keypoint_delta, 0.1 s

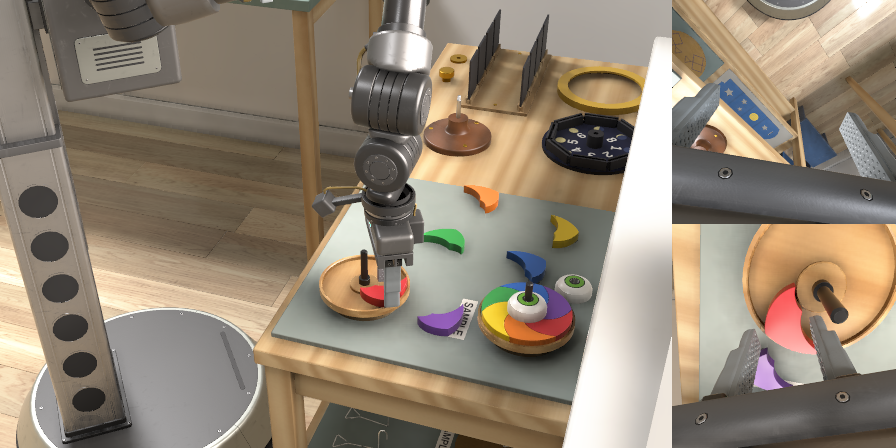R 45 820 1017, 0 100 0, -12 0 99, 46. L -155 592 1570, 0 100 0, -33 0 95, 110. Base. Camera 879, -2 57 82, 100 3 0

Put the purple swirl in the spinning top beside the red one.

R507477497 L500500500 B500500500
